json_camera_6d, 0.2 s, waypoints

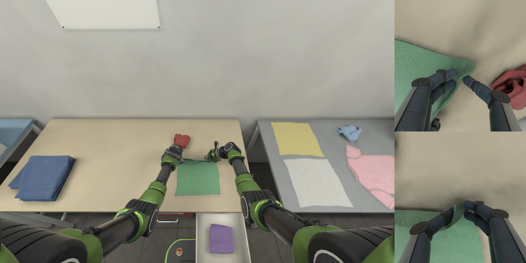R 99 179 1066, -8 34 94, 100 2 8, 11, tips 0 -14 144, 12 13 146, -12 14 146. L -108 179 1067, 17 50 85, -31 -79 53, 11, tips 0 14 144, 12 -14 146, -12 -15 146. Base. Head 0 52. Camera 1761, 0 -62 -78
{"right": {"position": [0.099, 0.179, 1.066], "rotation": [-0.006, -0.939, 0.345, 0.997, 0.022, 0.078], "gripper": 0.011, "thumb": [0.000, -0.014, 0.144], "index": [0.012, 0.013, 0.146], "middle": [-0.012, 0.014, 0.146]}, "left": {"position": [-0.108, 0.179, 1.067], "rotation": [-0.936, 0.351, -0.015, -0.306, -0.794, 0.525], "gripper": 0.011, "thumb": [0.000, 0.014, 0.144], "index": [0.012, -0.014, 0.146], "middle": [-0.012, -0.015, 0.146]}, "base": [0.000, 0.000, 0.000], "head": [0.001, 0.900]}

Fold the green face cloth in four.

{"right": {"position": [0.102, 0.176, 1.066], "rotation": [-0.007, -0.939, 0.345, 0.997, 0.022, 0.079], "gripper": 0.029, "thumb": [0.000, -0.022, 0.146], "index": [0.012, 0.020, 0.147], "middle": [-0.012, 0.021, 0.147]}, "left": {"position": [-0.109, 0.176, 1.068], "rotation": [-0.934, 0.357, -0.020, -0.314, -0.792, 0.524], "gripper": 0.028, "thumb": [0.000, 0.022, 0.146], "index": [0.012, -0.020, 0.147], "middle": [-0.012, -0.021, 0.147]}, "base": [0.000, 0.000, 0.000], "head": [0.004, 0.901]}
